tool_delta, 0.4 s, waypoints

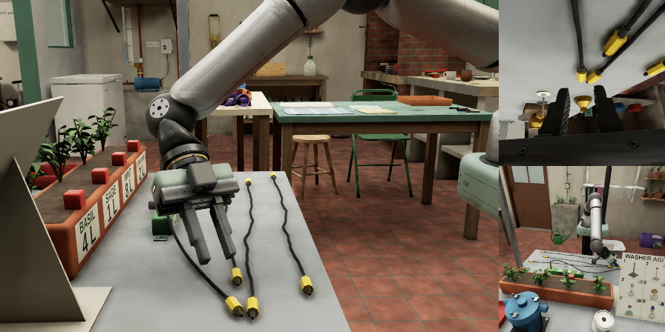R -46 255 568, 34 71 -62, 88 0 48, 26. Base. Camera 316, 0 24 97, 100 1 0

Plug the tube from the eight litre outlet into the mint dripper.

R494501522503500503497 B500500500
